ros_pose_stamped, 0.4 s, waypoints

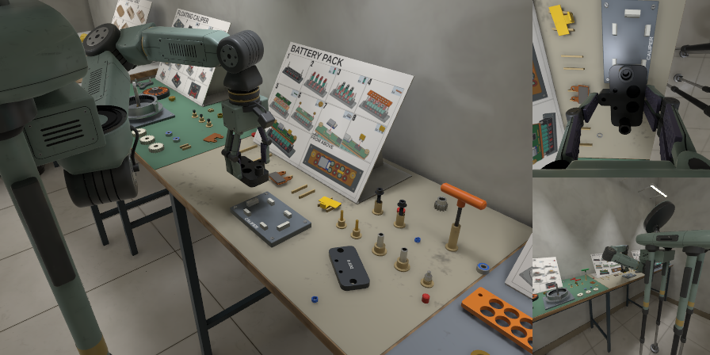R 527 -25 107, 1 1 -100, -100 -3 -1, 71. Base. Camera 89 -738 572, 48 71 -52, 81 -58 -5
pose: {position: {x: 0.5273, y: -0.0249, z: 0.1065}, orientation: {x: -0.717, y: 0.697, z: 0.000, w: 0.004}}
gripper: {position: 0.0715}
base: {forward: 0.0000, left: 0.0000, turn_left: 0.000}

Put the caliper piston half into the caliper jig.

pose: {position: {x: 0.5233, y: -0.0986, z: 0.0844}, orientation: {x: -0.708, y: 0.706, z: -0.003, w: 0.001}}
gripper: {position: 0.0609}
base: {forward: -0.0001, left: 0.0001, turn_left: 0.000}
